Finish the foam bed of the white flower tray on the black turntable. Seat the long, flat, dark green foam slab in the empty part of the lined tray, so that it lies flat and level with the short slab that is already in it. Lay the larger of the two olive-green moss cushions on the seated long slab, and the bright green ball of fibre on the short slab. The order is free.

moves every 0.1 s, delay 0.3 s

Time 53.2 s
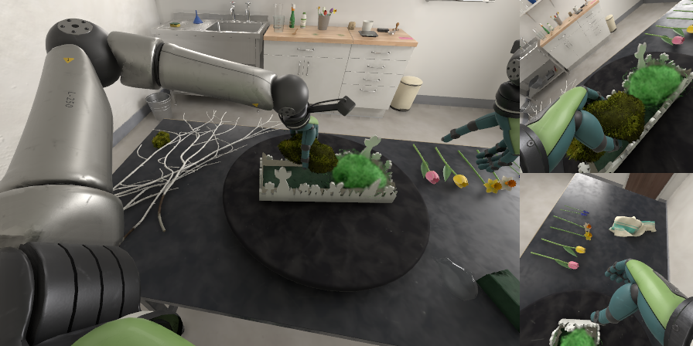C544 R620586353477588540588537470078t515500625i521593626m504593625r487594622l473595607e599545257 L531602367512599489462494408058t516499624i521424626m504428626r488433622l472431609e431534343

L499522502
L500518500500500500500
L500514500
L500508500
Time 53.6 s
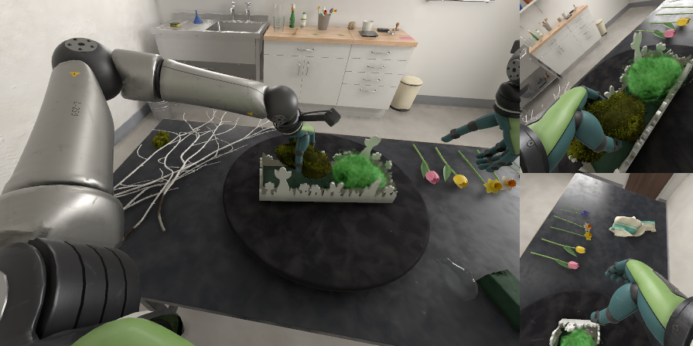C544 R620586353477588540588537470078t515500625i521593626m504593625r487594622l473595607e599545257 L529611370511599487453494412058t516499624i521424626m504428626r488433622l472431609e429541345

hold
hold
hold
Lt499498500i500501500m500498500r500497501l499498501
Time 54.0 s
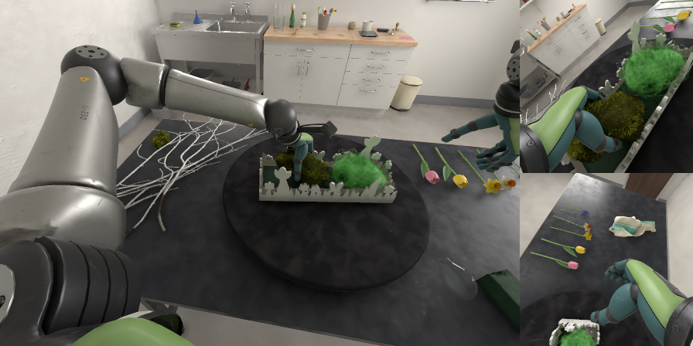C544 R620586353477588540588537470078t515500625i521593626m504593625r487594622l473595607e599545257 L530616369510599487453494412058t516499624i521424626m504428626r488433622l473431609e430543345

Lt499504501i500489502m500485502r499484502l498487501
Lt499511500i500476500m500473501r500470501l497472497
Lt500509499i500476497m500472499r500467499l498473495
L499500501t500505499i500483496m500478497l499478491
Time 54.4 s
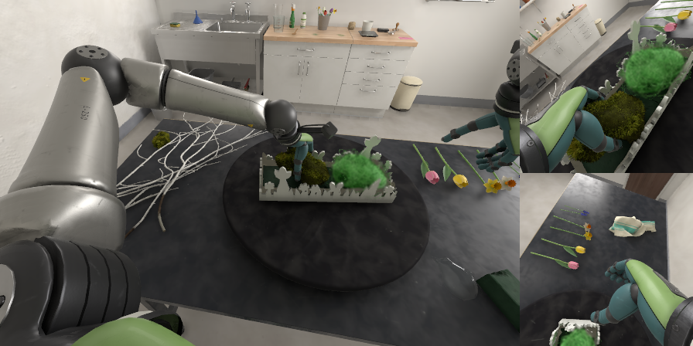C544 R620586353477588540588537470078t515500625i521593626m504593625r487594622l473595607e599545257 L530616370510599488453494412059t516499624i521423626m504428626r488432622l474431609e430543345

Lt500503499i500490496r500484497
Lm500497499l500495497
Lt501500500i500498499m500502500r499487496
Lt500499500i501500500r499489497
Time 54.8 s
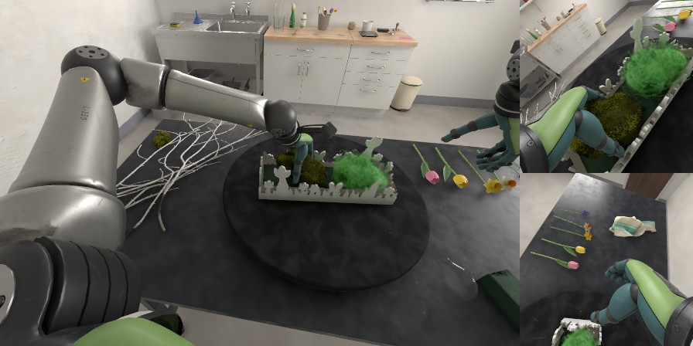C544 R620586353477588540588537470078t515500625i521593626m504593625r487594622l473595607e599545257 L529616369510599487453493412096t515512623i521397625m504396626r488404624l472400605e430543345

Li501500500r500498500l497497498
Lt502499501i500498500r500503501
Lr500504501l496496498
Lt503498501r500503501
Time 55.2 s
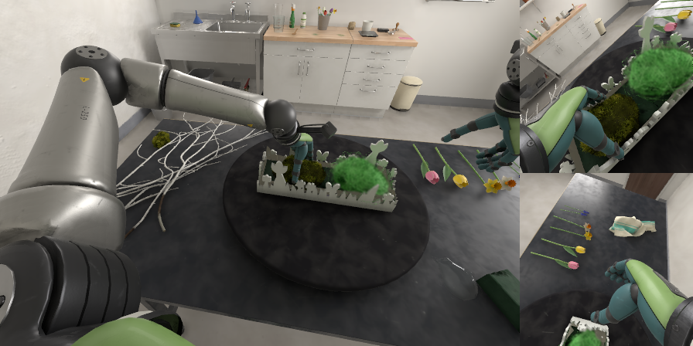C544 R620586353477588540588537470078t515500625i521593626m504593625r487594622l473595607e599545257 L529616370510599487453494412096t513513622i521396625m504393625r487389620l474397603e430543345

hold
Lt502497501l498498499
Lt502493502i500503501m500502500
Lt502491503i500505502m500503501l498499500
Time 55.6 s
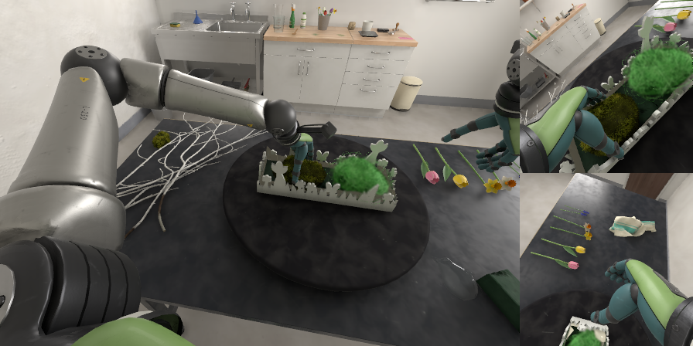C544 R620586353477588540588537470078t515500625i521593626m504593625r487594622l473595607e599545257 L529616369510599487453493412096t514513623i521394624m504394625r488392621l473397603e430543345

Lt502494502i500503501m500501501
L500498501t502493502i500504501m500505500r500509500l499506504
L500494501t503495502i500502501m500504500r500510500
L500488501t503496501
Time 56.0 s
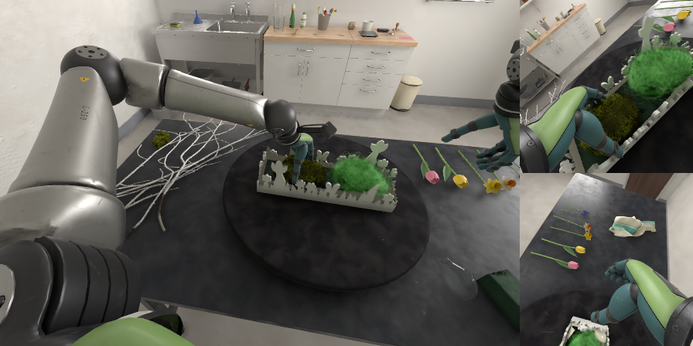C544 R620586353477588540588537470078t515500625i521593626m504593625r487594622l473595607e599545257 L529616369510599487453493412096t513510623i521396625m504395625r488393622l474396603e430543345

L500483500t502499500i500497499
L500477500t500505499i500495499m500496500r500493500l499496498
L501471500t500507498i500494498m500494500r500493500l499494497
L501469500r500493500
